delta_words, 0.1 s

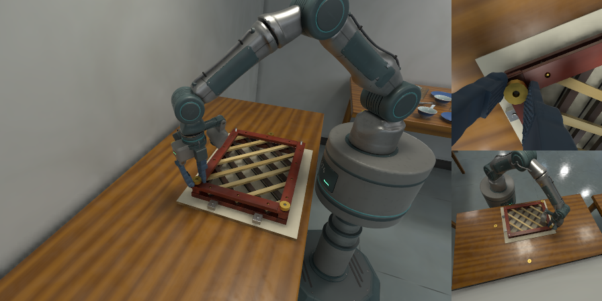R -70 500 589, 9 100 5, 85 -10 51, 26. Base. Camera 576, 1 56 83, 100 -2 0

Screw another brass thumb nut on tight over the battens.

R right 1 near 7 cw 29 close 9 B500500500
